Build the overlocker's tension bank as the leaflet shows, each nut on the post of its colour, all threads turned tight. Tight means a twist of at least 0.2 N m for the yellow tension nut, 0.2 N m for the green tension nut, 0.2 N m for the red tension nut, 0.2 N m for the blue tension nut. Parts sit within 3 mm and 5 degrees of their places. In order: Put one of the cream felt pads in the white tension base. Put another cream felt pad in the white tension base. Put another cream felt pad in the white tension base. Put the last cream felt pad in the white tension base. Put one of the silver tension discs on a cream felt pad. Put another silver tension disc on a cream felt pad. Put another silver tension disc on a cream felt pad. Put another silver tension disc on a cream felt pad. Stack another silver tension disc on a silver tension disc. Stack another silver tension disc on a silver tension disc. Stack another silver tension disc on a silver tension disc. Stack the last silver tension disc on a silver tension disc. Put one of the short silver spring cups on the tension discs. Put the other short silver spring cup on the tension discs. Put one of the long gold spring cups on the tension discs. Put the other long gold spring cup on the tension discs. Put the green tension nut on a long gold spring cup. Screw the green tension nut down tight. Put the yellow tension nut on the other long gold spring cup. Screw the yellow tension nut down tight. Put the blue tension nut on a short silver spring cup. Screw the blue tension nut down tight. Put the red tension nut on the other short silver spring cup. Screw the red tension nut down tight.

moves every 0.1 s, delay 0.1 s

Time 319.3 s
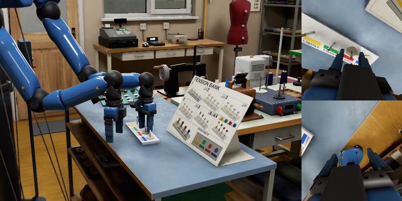C518 R466647583500600500474500403094e390612591 L496659641500600500566500425047e424605676

L494475528500497500500
L492485543500495500500
L490495553500493500500
L489501559500492499500
L489503561500491498500
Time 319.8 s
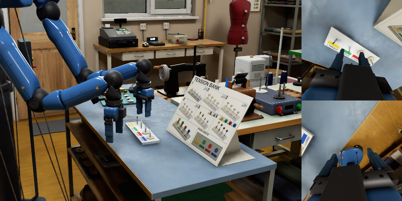C518 R466647583500600500474500403094e390612591 L492648659501600500571499429047e419610684

L489502561500490498500
L489503561500490498500
L489505561501490499500
L489506562501490500500
L488506561501490501500
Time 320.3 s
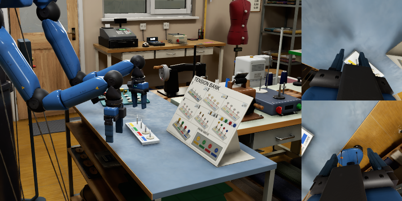C518 R466647583500600500474500403094e390612591 L486650692504600499582496443047e408617697

L488506561501490502500
L488505561501490502500
L488504562500489501500
L488504561500490501500
L489504561501491502500
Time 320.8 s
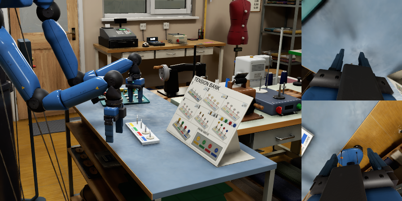C518 R466647583500600500474500403094e390612591 L479653726502600500592498461047e404618707

L489504561501491502500
L489504559500493501500
L490504556500495500500
L491504549501496500500
L492504541
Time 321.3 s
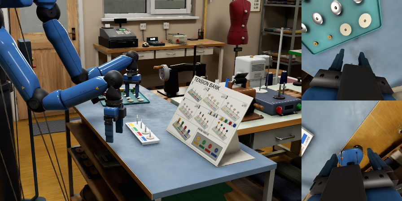C518 R466647583500600500474500403094e390612591 L472655758500600499597500474047e406615718

L495506529
L497506518
L499505508
L500502502
L500501500
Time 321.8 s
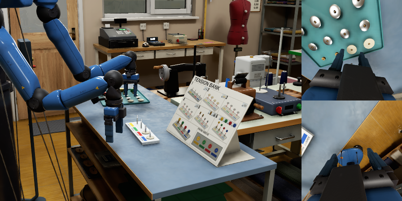C518 R466647583500600500474500403094e390612591 L469658772500600500597500476047e407613724

hold
hold
hold
L500501500
L500504500
L500510499
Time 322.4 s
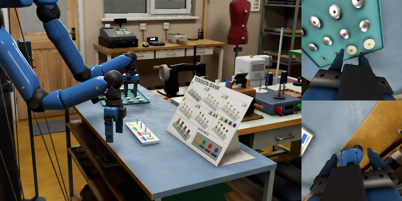C518 R466647583500600500474500403094e390612591 L470659772500600500597500476047e407613724

L499514499
L499514499
L499512500
L500507500
L500503500500500500483
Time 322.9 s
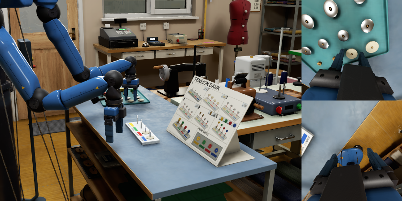C518 R466647583500600500474500403094e390612591 L469666772500600500597500476047e406614723

L500501500
hold
hold
hold
hold
